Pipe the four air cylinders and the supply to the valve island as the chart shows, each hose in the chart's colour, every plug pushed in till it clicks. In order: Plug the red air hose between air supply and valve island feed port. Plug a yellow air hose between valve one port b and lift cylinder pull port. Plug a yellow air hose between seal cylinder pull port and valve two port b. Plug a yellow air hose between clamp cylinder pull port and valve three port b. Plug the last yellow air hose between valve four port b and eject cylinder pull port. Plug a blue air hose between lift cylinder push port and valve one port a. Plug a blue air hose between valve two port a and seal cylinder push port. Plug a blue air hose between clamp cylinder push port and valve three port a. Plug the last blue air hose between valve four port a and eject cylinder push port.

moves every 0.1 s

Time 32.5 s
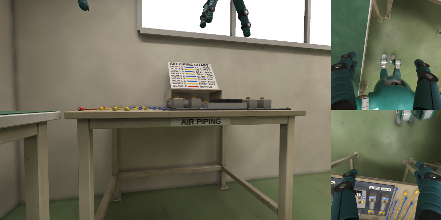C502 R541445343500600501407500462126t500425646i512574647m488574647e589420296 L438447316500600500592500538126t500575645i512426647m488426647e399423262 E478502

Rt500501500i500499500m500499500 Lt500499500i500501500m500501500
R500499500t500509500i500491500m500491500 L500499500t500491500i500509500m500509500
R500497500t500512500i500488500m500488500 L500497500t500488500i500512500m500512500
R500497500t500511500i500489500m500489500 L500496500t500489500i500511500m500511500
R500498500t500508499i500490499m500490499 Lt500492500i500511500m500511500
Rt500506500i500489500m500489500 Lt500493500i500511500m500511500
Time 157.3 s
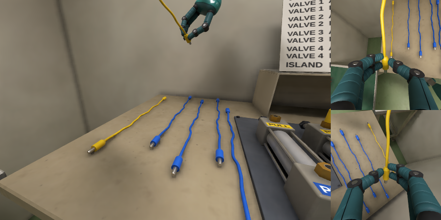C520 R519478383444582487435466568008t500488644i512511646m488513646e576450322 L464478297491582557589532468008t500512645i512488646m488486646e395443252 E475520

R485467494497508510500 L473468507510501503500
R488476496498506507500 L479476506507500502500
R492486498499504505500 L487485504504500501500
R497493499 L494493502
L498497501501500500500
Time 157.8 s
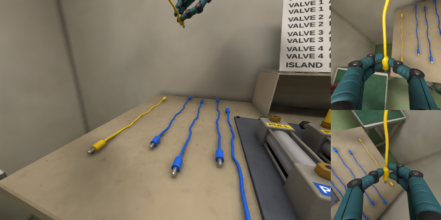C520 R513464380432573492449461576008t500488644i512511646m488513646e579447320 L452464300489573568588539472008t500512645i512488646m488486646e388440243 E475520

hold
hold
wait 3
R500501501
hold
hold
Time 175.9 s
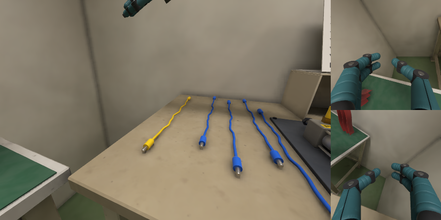C520 R472465369417545533506449586024t500479645i512520646m488520646e589457318 L407465315483545588586550491024t500521646i512480647m488480646e370467215 E475520

B512504521
B505502510
hold
hold
hold
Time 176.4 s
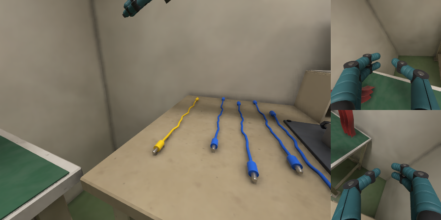C520 R472464369417545533506449586024t500479645i512520646m488520646e586457320 L407465315483545588586550491024t500521646i512480647m488480646e369467214 E475520

hold
hold
hold
hold
R504504501500499498500 L506504500498500500500
R508508503500497495500 L513509501496500499500
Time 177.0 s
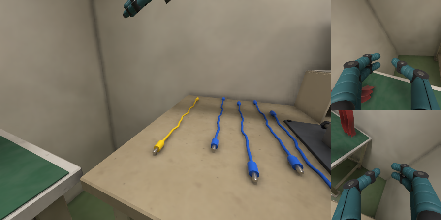C520 R472465369417545533506449586024t500479645i512520646m488520646e586458319 L407465315483545588586550491024t500521646i512480647m488480646e369467215 E475520

R514514505501493492500 L523515502492500498500
R519519506502491489500 L532520503489500498500
R523524508502490487500 L539524504487500498500
R524525508501489486500 L541526504486500497500
R524526508501489485500 L541526503486500497500
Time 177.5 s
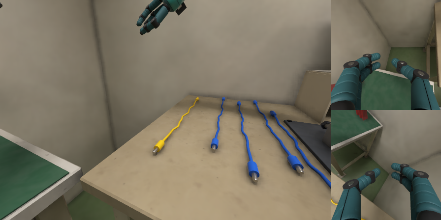C520 R482475372423560522484448584024t500479645i512520646m488520646e587460319 L423475316485560578587545482024t500521646i512480647m488480646e376469234 E475520

R523526508501489485500 L541526503486500497500e526499540
R523526507501488485500 L542527503486500497500
R524526507502488485500 L542527504486500497500
R524527508502489485500 L542527504485500497500e530498533
R523526508502489485500 L541527504485500497500e529492528
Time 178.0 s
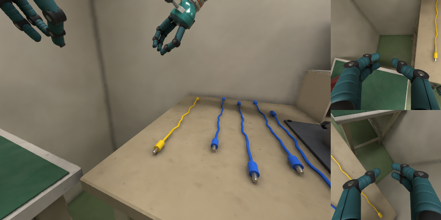C520 R497491376441580508451456575024t500479645i512520646m488520646e584461321 L448491318488581557590533471024t500521646i512480647m488480646e391470254 E475520

R523526508502489485500 L542526504486500497500e530495526
R524526507502489485500 L542527503486500497500e531494524
R523526507501489485500 L541527503486500497500e532498523
R523526507501489485500 L541526504487500497500e535505522
R523527507502489485500 L541527504487501497500e537511520
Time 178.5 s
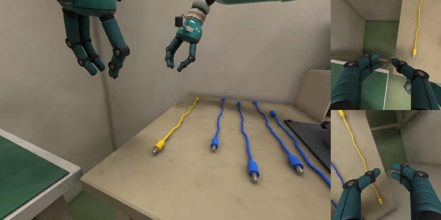C520 R510505380464593499426472561024t500479645i512520646m488520646e578463323 L470506319492594534591521465024t500521646i512480647m488480646e409468267 E475520

R523525507502489486500 L542527504486500497500e539511518
R523527507502489486500 L542528504486500497500
R522528507502489485500 L540528504487500497500
R520529507503491486500 L534529502488500498500
R515532506504493489500e496506501 L526532500488500499500
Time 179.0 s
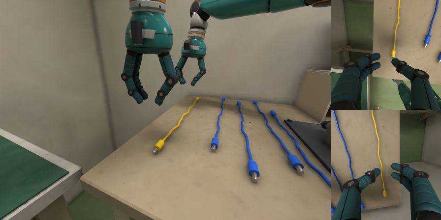C520 R521518383487599498411490545024t500479645i512520646m488520646e573466325 L490520320496599512592508461024t500521646i512480647m488480646e431475275 E475520

R511534506505496492500 L515534498490500500500
R507533506506498495500 L506534496492500501500
R503528504505499496500 L501528496494500502500
R501517503504500498500 L500517497497500501500
R500507501 L499508499
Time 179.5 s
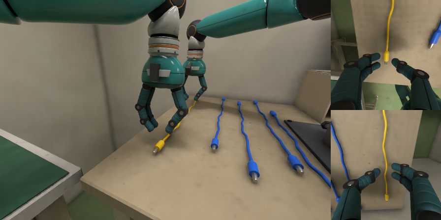C520 R526535386500600507408497540024t500479645i512520646m488520646e573471324 L496537318495600495592503461024t500521646i512480647m488480646e439482275 E475520

R501503500 L499503499500500500500
L500500500
hold
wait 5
L500500499
hold
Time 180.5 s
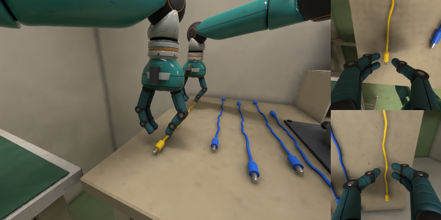C520 R527536386500600507408497540024t500479645i512520646m488520646e574471324 L496537318495600495592503461024t500521646i512480647m488480646e439483275 E475520

L500500500
hold
L500501500
L500508499
L500515499499501501500
L500518500
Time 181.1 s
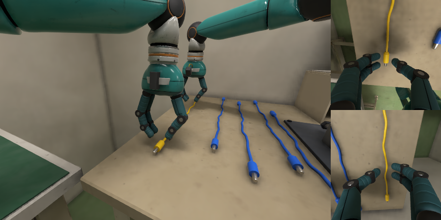C520 R527536386500600507408497540024t500479645i512520646m488520646e574471324 L496541318494600495592503460024t500521646i512480647m488480646e440485275 E475520

L500516500
L500512500
L500509500
L500506500
L500502500
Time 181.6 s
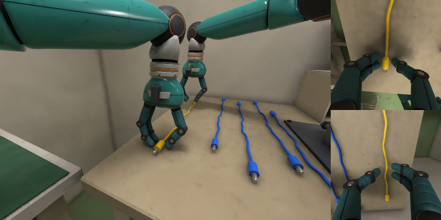C520 R527536386500600508408497540024t500479645i512520646m488520646e574471325 L496546318494600494591503460024t500521645i512480647m488480646e440488274 E475520

hold
hold
Lt500496500i500505500m500504500
hold
Lt500496500i500505500m500505500
Lt500496500i500505500m500505500
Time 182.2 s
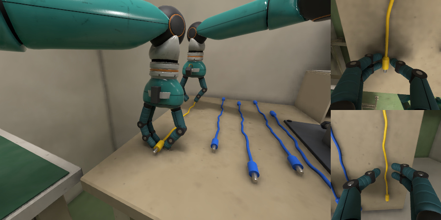C520 R527536386500600507408497540024t500479645i512520646m488520646e574471324 L496546318494600494591503460016t500517645i512484647m488485646e440488274 E475520

Lt500496500i500505500m500505500
Lt500496500i500505500m500505500
Lt500501500i500505500m500499500
Li500505500m500499500
Lt500489496i500508497m500509497
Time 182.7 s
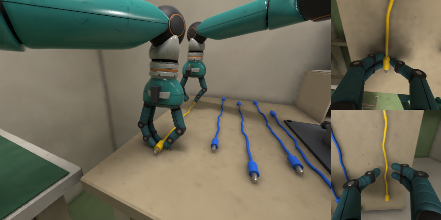C520 R527536386500600507408497540024t500479645i512520646m488520646e574471324 L496546318494600495591504460013t500517645i512489647m488486647e440488274 E475520

Lt500477489i500515492m500518492
Lt500469483i500521488m500524488
Lt500471484i500522489
hold
hold
L499495498
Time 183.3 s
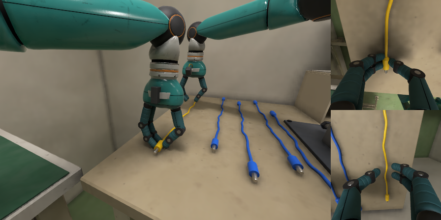C520 R527536386500600507408497540024t500479645i512520646m488520646e574471324 L496546318494600495591504460008t500513644i512490646m488488646e440488274 E475520

L498490494
L493491484t500475486i500520490m500522490e481496498
L488496473t500480491i500515493m500517493
L485499467t500481491
L485500467t500478489i500517492m500519492
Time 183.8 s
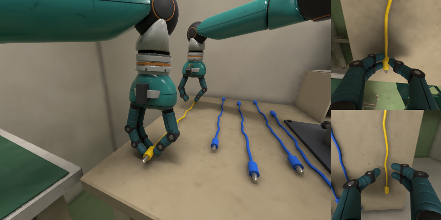C520 R527536386500600507408497540024t500479645i512520646m488520646e574471324 L490543305494600495591504460008t500514645i512489646m488488647e430488273 E475520

L485500467t500475486i500520490m500522490
L486500467t500472484i500522489m500524488
L485500466t500475487i500520491m500521490
L485501467t500473484i500522489m500523488e477503490
L488500472t500477488i500518491m500519491e480495493
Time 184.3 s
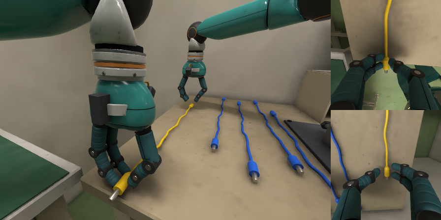C520 R527536386500600507408497540024t500479645i512520646m488520646e574471324 L483543289494600495591504460008t500513644i512490646m488488646e416491267 E475520

L491500478t500481491i500515493m500517493e484489496
L495500488e491491498
L498500496
hold
hold
hold
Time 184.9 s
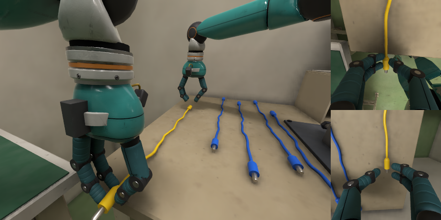C520 R527536386500600507408497540024t500479645i512520646m488520646e574471324 L480543283494600495591504460008t500514645i512489646m488488647e412488266 E475520

R497508499500501500500
R495516498500502500500
R495519498500502500500
R498516499
R499513499500501500500
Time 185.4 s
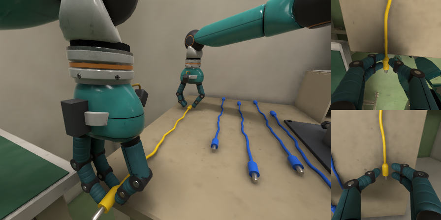C520 R525543386500600508409497542024t500479645i512520646m488520646e572474325 L480543283494600494591504460008t500514645i512489646m488488647e412488266 E475520

R500510499
R500506500
R500503500
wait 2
R500502500
R500501500t500499501
hold
